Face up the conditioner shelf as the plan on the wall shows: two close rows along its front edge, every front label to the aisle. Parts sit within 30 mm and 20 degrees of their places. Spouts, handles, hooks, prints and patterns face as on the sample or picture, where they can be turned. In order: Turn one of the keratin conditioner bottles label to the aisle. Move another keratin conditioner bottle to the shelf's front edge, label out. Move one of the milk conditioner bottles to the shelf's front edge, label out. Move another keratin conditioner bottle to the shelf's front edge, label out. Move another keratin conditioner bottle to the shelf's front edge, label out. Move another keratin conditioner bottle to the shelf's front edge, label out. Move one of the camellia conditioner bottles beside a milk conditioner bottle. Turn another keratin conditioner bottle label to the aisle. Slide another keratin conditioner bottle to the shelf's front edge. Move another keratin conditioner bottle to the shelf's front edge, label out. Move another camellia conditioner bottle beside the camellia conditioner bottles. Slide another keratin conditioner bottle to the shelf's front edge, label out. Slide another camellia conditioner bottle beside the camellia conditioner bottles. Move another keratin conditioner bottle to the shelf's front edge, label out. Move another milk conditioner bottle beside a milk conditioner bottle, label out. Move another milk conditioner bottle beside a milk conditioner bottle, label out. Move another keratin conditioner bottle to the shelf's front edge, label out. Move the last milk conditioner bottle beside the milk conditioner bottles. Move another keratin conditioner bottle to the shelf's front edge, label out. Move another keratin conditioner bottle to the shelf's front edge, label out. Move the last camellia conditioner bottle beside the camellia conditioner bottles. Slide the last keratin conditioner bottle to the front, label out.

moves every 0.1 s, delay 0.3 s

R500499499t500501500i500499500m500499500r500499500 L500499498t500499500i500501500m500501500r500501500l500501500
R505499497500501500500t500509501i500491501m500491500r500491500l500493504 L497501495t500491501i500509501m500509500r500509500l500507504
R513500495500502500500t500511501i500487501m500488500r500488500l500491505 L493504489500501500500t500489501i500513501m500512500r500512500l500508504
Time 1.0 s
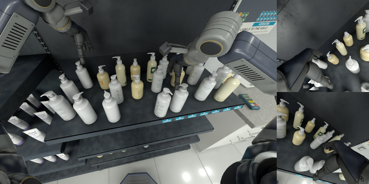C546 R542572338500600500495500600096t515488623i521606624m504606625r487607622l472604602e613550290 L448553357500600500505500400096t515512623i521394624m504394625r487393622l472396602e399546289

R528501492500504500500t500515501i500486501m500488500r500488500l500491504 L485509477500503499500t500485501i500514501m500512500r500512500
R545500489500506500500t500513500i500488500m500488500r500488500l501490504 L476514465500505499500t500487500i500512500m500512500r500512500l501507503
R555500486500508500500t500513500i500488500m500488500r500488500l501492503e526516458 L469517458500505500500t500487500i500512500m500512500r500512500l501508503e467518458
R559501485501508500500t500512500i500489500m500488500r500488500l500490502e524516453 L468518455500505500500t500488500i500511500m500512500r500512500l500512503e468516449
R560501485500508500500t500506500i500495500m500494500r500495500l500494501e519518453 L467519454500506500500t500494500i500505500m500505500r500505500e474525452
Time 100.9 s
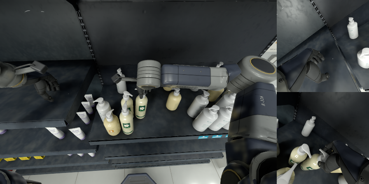C546 R508595336499600502502498600023t515528624i522564625m504568626r488559622l472560609e587548310 L415580323500600500522500403048t515485624i521422625m504422625r487422621l473419609e377565242

R500502499501504499500
R500508499501507498500t502525491i499486495m501487495
R500508498500505498500t501509498i499495499m500496499
R500504498t500499500i500501500m500501500r500501500l500501500
Rt500498500i500502500m500502500r500503500l500503500
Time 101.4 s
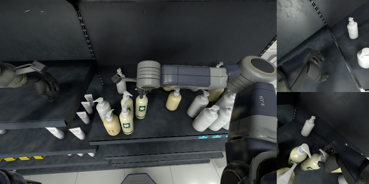C546 R508596336500600502505498600023t515528624i522564625m504568626r488559622l472560609e586548311 L415580323500600500522500403048t515485624i521422625m504422625r487422621l473419609e376565242

R502501498500500500500t500497500i500503500m500503500r500504500l500504500
Rt500496500i500504500m500504500r500505500l500505500
Rt500489500i499512500m500511499r500513500l498516500
Ri499514499r500511500l500513500
R502498499i498512499m500505499r500511500l500513500e501496499
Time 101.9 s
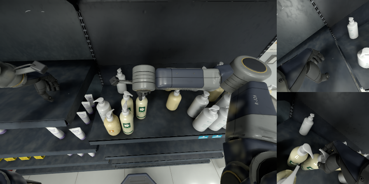C546 R508599337502600502509497600028t515525624i522567626m504571627r488561622l472563609e584549312 L415580323500600500522500403048t515485624i521422625m504422625r487422621l473419609e377565242

R501492498i499503499m500500499r500508500l502506500
R500484498500500501500i500498500
R497478498499497501500i501496500m500499500
R492476498499494501500t500501500
R482481497499489501500t500501500e492492501
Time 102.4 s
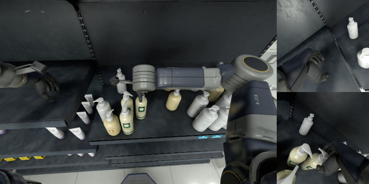C546 R508598336502600502509497600051t515515624i520582625m504580625r488576622l472580609e583547311 L415580323500600500522500403048t515485624i521422625m504422625r487422621l473419609e377565242

R471488496499483500500
R460493495500477500500
R452499494500472501500e477507508
R451507494500472501500e477511508
R454514493500473500500e476516508
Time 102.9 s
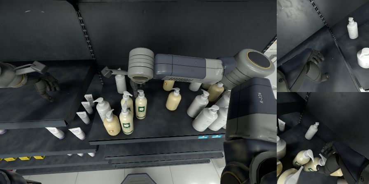C546 R499588336500600501492499600048t515515624i521579625m504579625r488579622l473581609e580544312 L415580323500600500522500403048t515485624i521422625m504422625r487422621l473419609e376565242

R456515494500474500500e476517507
R458511494500475501500e476514505
R463505494501477501500
R469501495501481501500
R479500496500487501500
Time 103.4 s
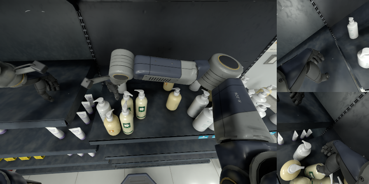C546 R473592333501600500444500583048t515515624i521579625m504579625r488579622l473581609e566550316 L415580323500600500523500403048t515485624i521422625m504422625r487422621l473419609e377565242

R488500498500492501500
R495499498
hold
R502499499500500500500
hold
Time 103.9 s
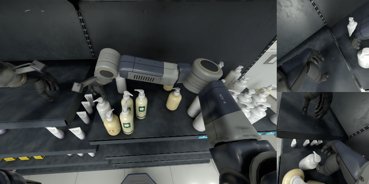C546 R457593331500600500421500561048t515515624i521579625m504579625r488579622l473581609e557554318 L415579323500600500523500403048t515485624i521422625m504422625r487422621l473419609e377565242

hold
R502504498
R502510498
R502516498e501505500
R502520498
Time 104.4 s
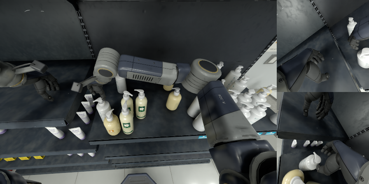C546 R457593331500600500420500560048t515515624i521579625m504579625r488579622l473581609e556554318 L415579323500600500522500403048t515485624i521422625m504422625r487422621l473419609e377565242

R502520499
R501517499t500504500i500496500m500496500r500495500l500497500
R501513498t500512500i500488500m500488500r500488500l500489500
R501509498m500488500r500488500
Rt500511500i500489500m500488500r500487500l500490500
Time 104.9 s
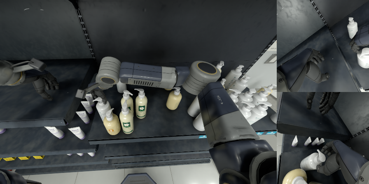C546 R457600331500600500420500560048t515515624i521579625m504579625r488579622l473581609e557557318 L415578323500600500522500403048t515485624i521422625m504422625r487422621l473419609e377564243

R502501499t500501500i500493500m500494500r500494500l500493500
R502500499i499500500m500499500r500496500l500494500
Rt501517495i499492498m501496498
Rt503535487i499484494m501492496
Rt505544479i499477491m501488494
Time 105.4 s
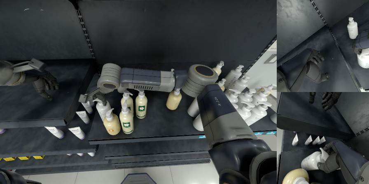C546 R457605331500600500420499560028t515524625i522568626m503567626r488564622l472568610e557559318 L415578323500600500522500403048t515485624i521422625m504422625r487422621l473419609e377564243

Rt505542480
R501499500t505541480i498475490m501485494r500498500l500498500
R503494502i498474490
R507489506500499500500
R515487516500498501500
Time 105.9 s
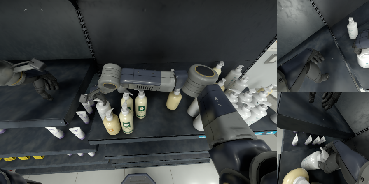C546 R457605331500600500420500561024t515528623i522568625m504567625r488563622l472564610e557559318 L415578323500600500522500403048t515485624i521422625m504422625r487422621l473419609e377564243

R524488525501497501500e522499499
R532492531501496501500e527501498
R535495532500496502500e528506496
R532498526500496501500e522508496
R526497519500497500500e517507496
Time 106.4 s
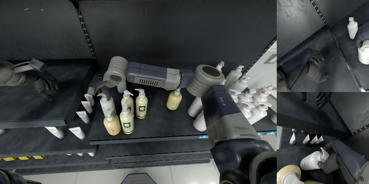C546 R463602338499600500419499558024t515528624i521568625m504567626r488561622l472562610e564560317 L415579323500600500522500403048t515485624i521422625m504422625r487422621l473419609e377564242

R522497514500497500500e515505496
R522497511e514504496
R525498509501498500500e516505495
R530498508500497500500e518503494
R538497508500497500500e523506491
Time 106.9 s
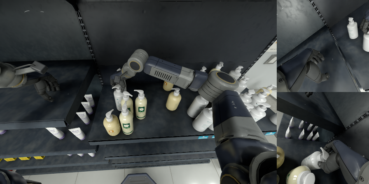C546 R478602352498600500415498552024t515528624i521568625m504567626r488561622l472562610e576564315 L415580322500600500522500403048t515485624i521422625m504422625r487422621l473419609e376565242

R545497507500496500500e527507488
R545498502500496500500e528507486
R542497498500496500500e528507484
R536497494500497500500e524505485
R530498492500497500500t504540481m501484493e519504487
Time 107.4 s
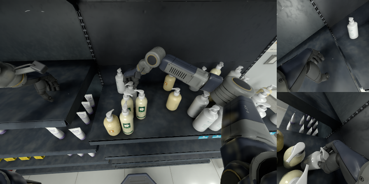C546 R497602358498600500412498547024t515528624i521568625m504567626r488561622l472562610e589567310 L415580323500600500522500403048t515485624i521422625m504422625r487422621l473419609e377565242

R526498491500497500500e517505487
R524497490500498500500e516504487
R526498487500498500500e517504485
R529498483499497500500e519505482
R536498475499496500500e524509474
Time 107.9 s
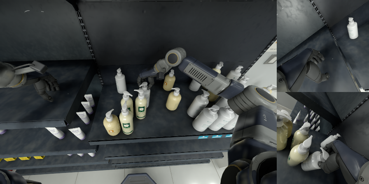C546 R515602355498600501409498542024t515528624i521568625m503567626r488561622l472562610e602571301 L415580323500600500522500403048t515485624i521422625m504422625r487422621l473419609e376565242

R542498467500495499500e528510466
R546498461500495499500e529510459
R547498457500494500500e527511454
R547498456499494500500e523512451
R547498456499494500500e518511450
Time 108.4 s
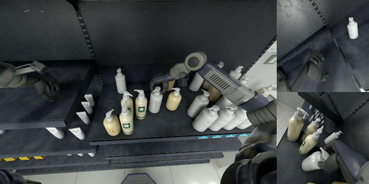C546 R533602344498600501407498536024t515528624i521568625m503567625r488561622l472562610e614575287 L415580323500600500522500403048t515485624i521422625m504422625r487422621l473419609e376565242

R546498457499494500500e515510447
R546498457499494499500e509510450
R546498458499494499500e505508451
R545498461499494500500e502506454
R540498468499495500500e499504464
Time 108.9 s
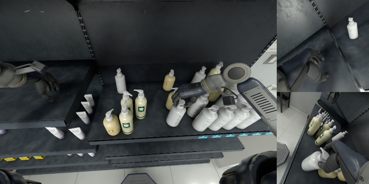C546 R559602322497600501403497526024t515528624i521568625m503567625r488561622l472562610e626582259 L414580323500600500522500403048t515485624i521422625m504422625r487422621l473419609e376565242

R534498476499496500500e499501473
R528499483499497500500
R526499488499497499500
R525498490
R527497490500498500500
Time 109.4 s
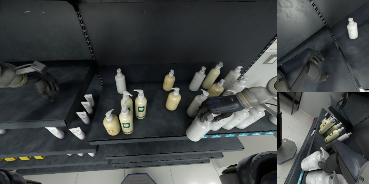C546 R581602303497600501401497516024t515528624i521568625m503567625r488561622l472562610e626586237 L414580323500600500522500403048t515485624i521422625m504422625r487422621l473419609e376565243

R532497490500498500500e501494492
R537498492500500500500e501493492
R542498494500506499500e501493492
R546498496500514499500e500493489
R551498498500523500500e499493487
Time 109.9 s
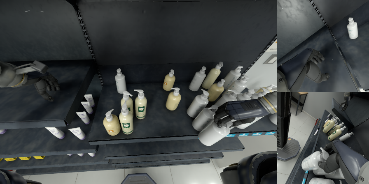C546 R597602298498600500401498512024t514528624i521568625m503567625r488561622l472562610e626585230 L415580323500600500522500403048t515485624i521422625m504422625r487422621l473419609e376565243

R555497500500529500500e499493487
R554497501500532499500e499494489
R550497502500534499500e499496492
R547497503500534500500e498500495
R543497504500534499500e498505499
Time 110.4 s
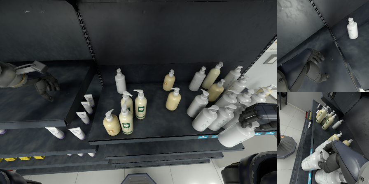C546 R624603297497600501410497543024t514528624i521568625m503567625r488561622l472562610e625582224 L414580323500600500522500403048t515485624i521422625m504422625r487422621l473419609e376565243

R534497505500534499500e496515503
R523497504500533499500e493522503
R512497503501533499500t505539482i500473490e489528503
R505496501501534499500e487531504
R502496500501534500500e487528505
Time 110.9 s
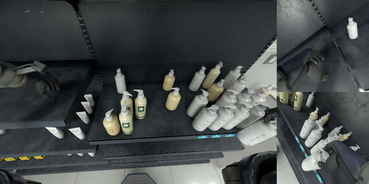C546 R650603299498600501454498589024t514528624i521568625m503567625r488561622l472562610e623584222 L414580323500600500522500403048t515485624i521422625m504422625r487422621l473419609e376565243

R501496501500534500500e488525508
R502496501500534499500e489524516
R503497501500531499500e490523521
R501498500500519500500t509539482i494476490m501483493
R499497499
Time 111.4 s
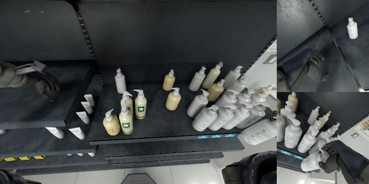C546 R655603300499600502517498599023t512529623i526566625m504567625r488561622l472562610e617600225 L414580323500600500522500403048t515485624i521422625m504422625r487422621l473419609e376565243

Rt510539482i495475490
hold
hold
hold
R498498499
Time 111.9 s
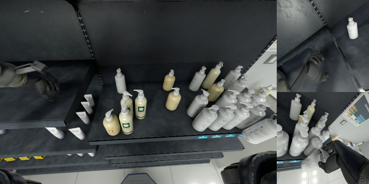C546 R656602300500600503546498589024t514528624i523568625m504567625r488561622l472562610e614606230 L414580323500600500522500403048t515485624i521422625m504422625r487422621l473419609e376565243

R497498499
hold
R498497498
R498497498t507540481i496473489m501485494
hold
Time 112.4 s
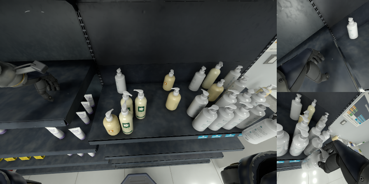C546 R655603300500600502545498589023t515528624i524567625m504566625r488561622l472562610e614606230 L414580323500600500522500403048t515485624i521422625m504422625r487422621l473419609e376565243

hold
hold
hold
R499497499500503500500e499503504
R500497499500515500500e495509514
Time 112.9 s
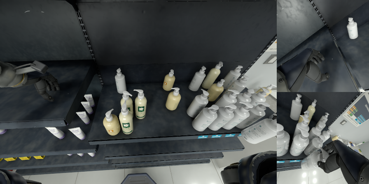C546 R655602300500600502545498589024t517528624i522568625m503565625r488561622l472562610e614606230 L414580323500600500522500403048t515485624i521422625m504422625r487422621l473419609e376565243

R502497499500527500500
R502497500500533500500
R503497501500534500500t503540481
R507497502500533500500
R512497503500533500500
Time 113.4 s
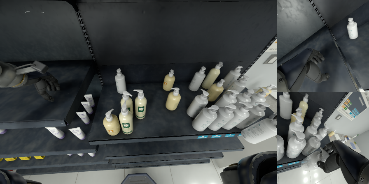C546 R656603301500600502563498577024t518528624i521568625m503565625r488561622l472562610e613609235 L414580323500600500522500403048t515485624i521422625m504422625r487422621l473419609e376565243

R518497506500532500500
R523497510500530499500e512484523
R522497513500528499500e512482524
R519497514500526500500e510482527
R516497516500525500500e507481530
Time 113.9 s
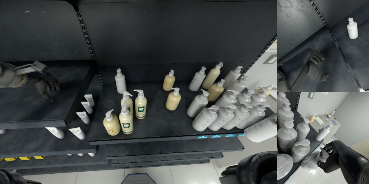C546 R662603303501600502597499524024t517528624i521568625m503565625r488561622l472562610e615606244 L414580323500600500522500403048t515485624i521422625m504422625r487422621l473419609e376565243

R514496518500524499500e505479532
R511496519500524499500t502540482e503478534
R509497520500525500500e500476536
R507497520501524500500e497475537
R506497519500521499500e495473535
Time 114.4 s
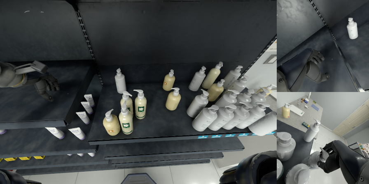C546 R673603312502600500597498475024t517528624i521568625m503565625r488561622l472562610e620596259 L414580323500600500522500403048t515485624i521422625m504422625r487422621l473419609e376565243

R503498514500515499500
R501498507500510499500t504538483
R499498501
Ri499474490m501486494
hold
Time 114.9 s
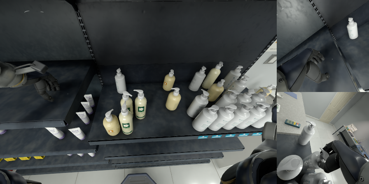C546 R677603323502600499579498438024t515528624i521568625m503566625r488561622l472562610e618583277 L414580323500600500522500403048t515485624i521422625m504422625r487422621l473419609e376565242

R499497498t503537484
hold
hold
Rt506536485i495476490
Rt506535485m502487494
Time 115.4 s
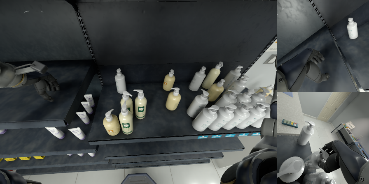C546 R678603324502600499576498435023t514528624i525567625m503566625r488561622l472562610e618582279 L414580323500600500522500403048t515485624i521422625m504422625r487422621l473419609e376565242

hold
Ri499476491
Rt505537484i499475490
hold
hold
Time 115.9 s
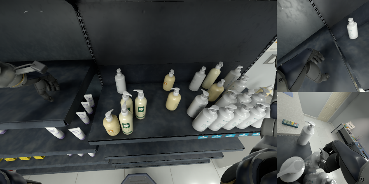C546 R678603324502600499576498435024t515527624i521567625m503565625r488561622l472562610e618582279 L414580323500600500522500403048t515485624i521422625m504422625r487422621l473419609e376565242

hold
hold
hold
Rt505538483i499474490
hold
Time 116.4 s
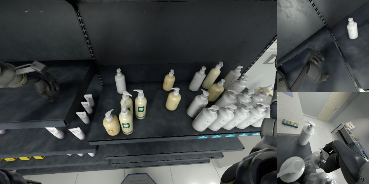C546 R678603324502600499576498435024t515527624i521567625m504566625r488561622l472562610e618582279 L414580323500600500522500403048t515485624i521422625m504422625r487422621l473419609e376565242

hold
hold
hold
Rt506537484i496475490
hold
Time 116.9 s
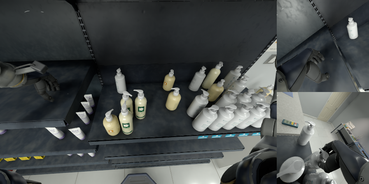C546 R678603324502600499576498435024t514527624i524567625m504566625r488561622l472562610e618582279 L414580323500600500522500403048t515485624i521422625m504422625r487422621l473419609e376565242

hold
hold
hold
hold
hold
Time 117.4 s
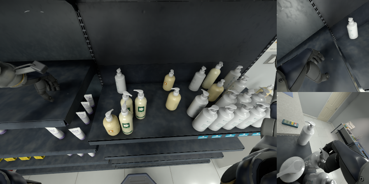C546 R678603324502600499576498435024t515527624i522567625m504566625r488561622l472562610e618582279 L414580323500600500522500403048t515485624i521422625m504422625r487422621l473419609e376565242

hold
hold
hold
hold
hold
